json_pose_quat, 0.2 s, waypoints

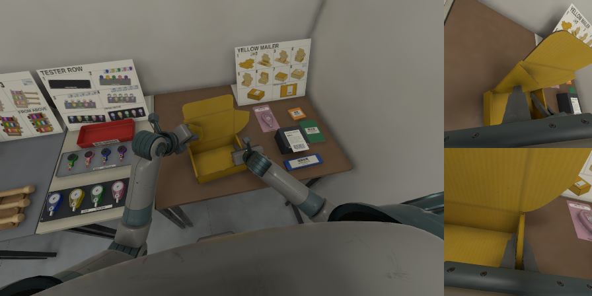R 569 -184 22, 76 9 -64, 12 -99 0, 9. L 555 3 171, 53 -46 -71, 10 -80 59, 0. Base. Head -12 58. Camera 119 -14 764, 52 -11 -85, -21 -98 0
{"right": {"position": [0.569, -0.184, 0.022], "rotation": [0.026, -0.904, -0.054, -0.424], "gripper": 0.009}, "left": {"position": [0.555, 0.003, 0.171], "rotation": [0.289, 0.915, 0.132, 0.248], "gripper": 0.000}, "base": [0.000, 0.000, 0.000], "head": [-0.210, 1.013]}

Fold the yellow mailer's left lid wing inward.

{"right": {"position": [0.569, -0.186, 0.009], "rotation": [0.022, -0.884, -0.046, -0.465], "gripper": 0.004}, "left": {"position": [0.591, -0.006, 0.164], "rotation": [0.346, 0.903, 0.134, 0.216]}, "base": [0.000, 0.000, 0.001]}
